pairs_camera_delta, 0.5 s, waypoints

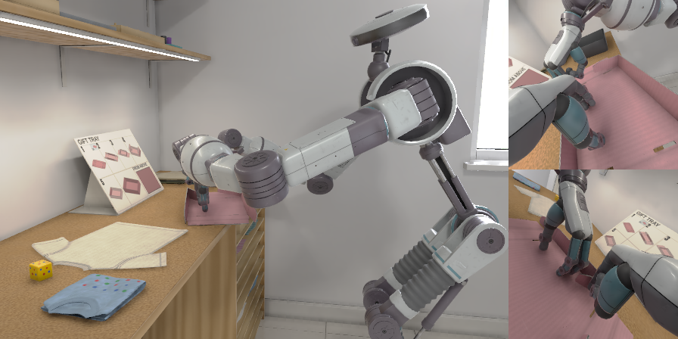R -219 86 1746, -16 99 6, -82 -10 -56, 0, tips 30 55 100, 26 60 154, 8 54 93. L -181 122 1629, 14 97 21, 13 19 -97, 70, tips 21 -13 153, 30 -103 155, 6 -104 155. Base. Camera 428, 0 -98 -17

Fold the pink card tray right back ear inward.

R: position x=-3 y=+1 z=-2 rotation rx=+0.0 ry=+0.0 rz=+0.1 thumb thumb_x=+0 thumb_y=+0 thumb_z=+0 index index_x=+0 index_y=-2 index_z=+0 middle middle_x=+0 middle_y=+0 middle_z=+1 | L: position x=+1 y=+7 z=+0 rotation rx=-1.1 ry=+0.3 rz=-0.7 grip=+1 thumb thumb_x=+0 thumb_y=+0 thumb_z=+0 index index_x=+0 index_y=+0 index_z=+0 middle middle_x=-1 middle_y=+0 middle_z=+1
